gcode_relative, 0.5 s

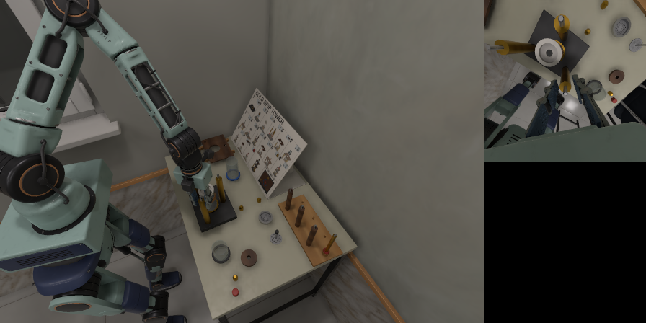R 364 51 169, 0 0 -100, 86 -50 0, 36. Base. Camera 424 -428 874, 12 66 -74, 97 -23 -4

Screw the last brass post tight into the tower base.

G91 G1 X-0.3 Y0.0 Z-0.4 A0.5 B-0.2 C60.7 S36.0
